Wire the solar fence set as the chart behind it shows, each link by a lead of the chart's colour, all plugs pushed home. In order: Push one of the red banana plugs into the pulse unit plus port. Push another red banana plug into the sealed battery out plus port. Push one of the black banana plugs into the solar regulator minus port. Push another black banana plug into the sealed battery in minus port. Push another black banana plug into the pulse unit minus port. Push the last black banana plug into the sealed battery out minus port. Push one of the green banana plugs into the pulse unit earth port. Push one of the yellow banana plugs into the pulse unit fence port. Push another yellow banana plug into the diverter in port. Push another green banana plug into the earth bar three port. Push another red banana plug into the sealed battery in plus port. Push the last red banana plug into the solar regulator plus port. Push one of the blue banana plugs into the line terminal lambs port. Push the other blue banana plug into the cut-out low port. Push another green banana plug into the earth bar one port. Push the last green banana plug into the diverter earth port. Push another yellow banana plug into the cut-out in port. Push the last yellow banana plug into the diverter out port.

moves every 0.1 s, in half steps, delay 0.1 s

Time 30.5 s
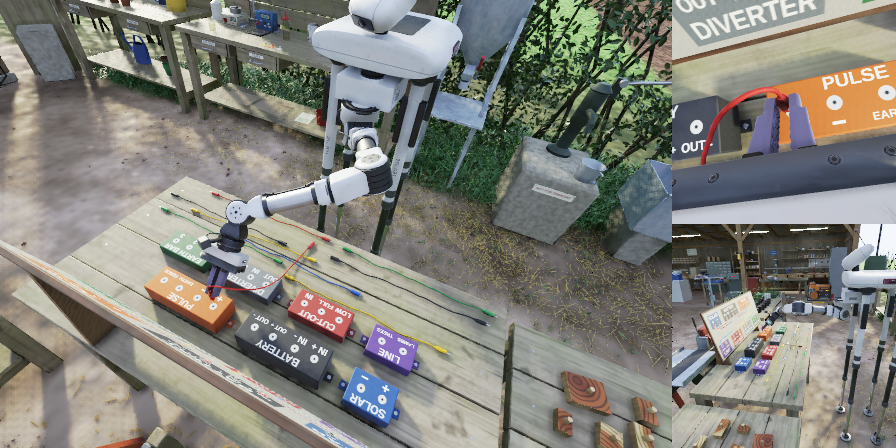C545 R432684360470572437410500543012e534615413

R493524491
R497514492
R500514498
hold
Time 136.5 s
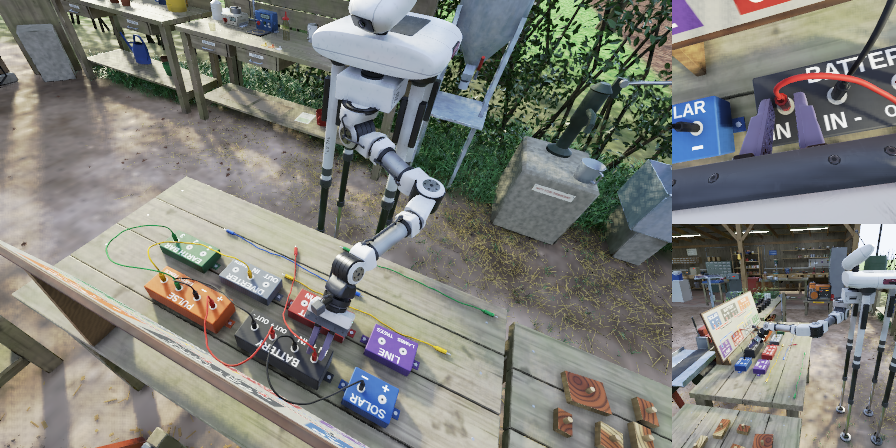C545 R503690325471574439410500543022e581640427

R519484536502498500500e529480518
R529478563512496498500e538472525
R534480584526492496500e538466527
R539482606540488494500e538458527
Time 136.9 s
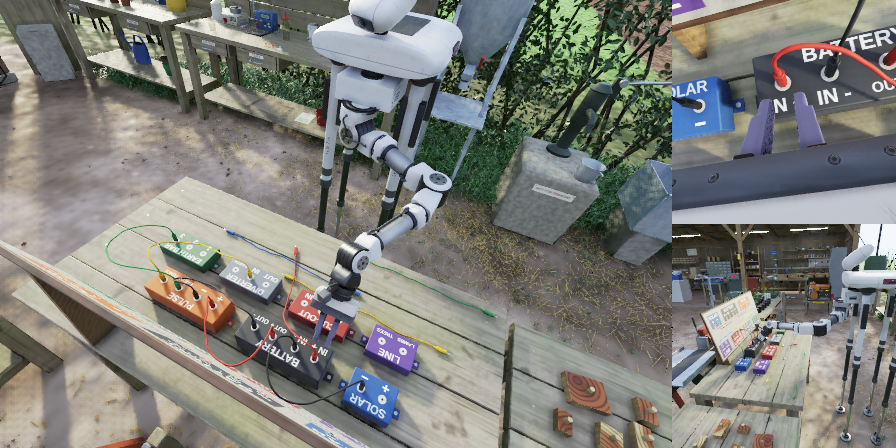C545 R508687334472577443409498541022e586637430

R541488621550486493500
R543492629555484492500e526456525
R541500632557484492500e519462520
R535500630557482492500e517466520
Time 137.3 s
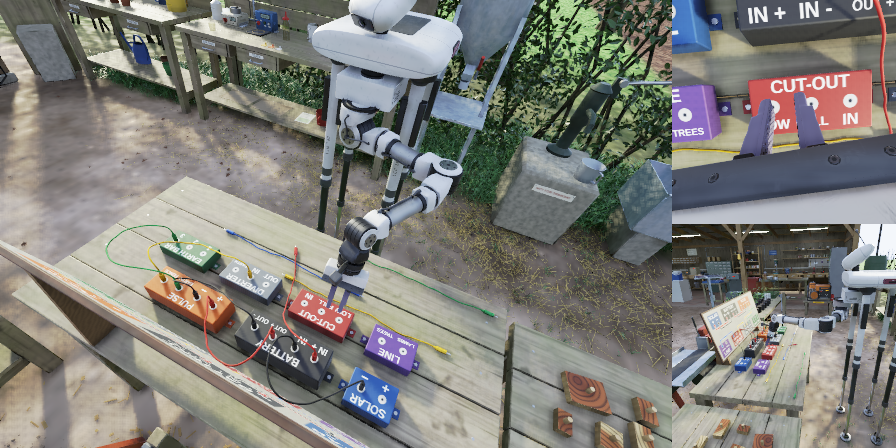C545 R516685358481593469405490530022e593629436

R525502634557482492500e510478513
R503502635557484492500e500488502
R478500628557484492500e486496486
R441502611559484492500e458502459
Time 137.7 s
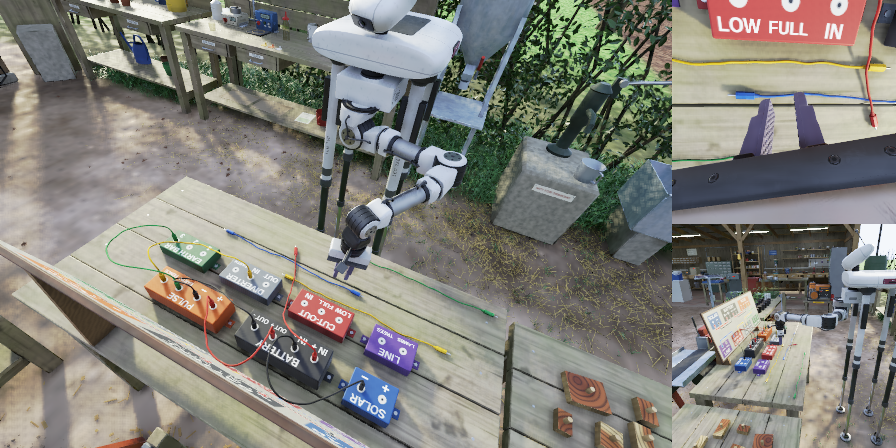C545 R519685385487599505402487514022e596623439

R410502592559482492500e431514437
R391510572557482492500e413528427
R387524560555484492500e405542431
R402540546555484492500e407554440
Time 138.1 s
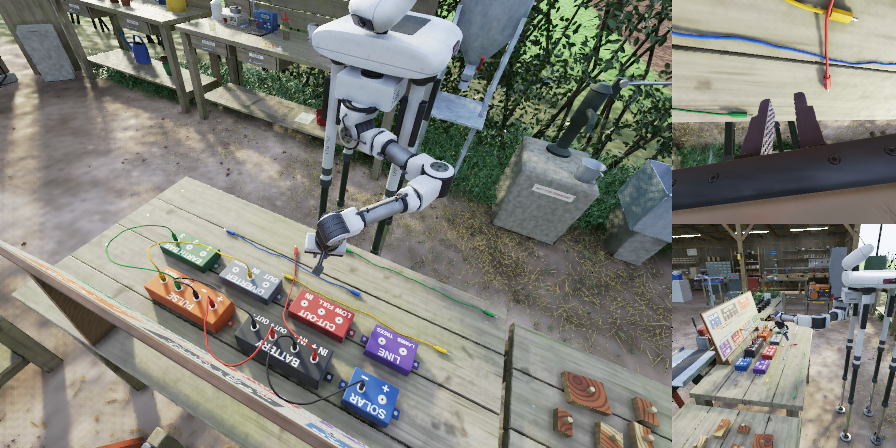C545 R504686401490592538401489498022e584626429

R422554535555484492500
R449554523546486494500
R468544515534490495500
R485526508518494497500
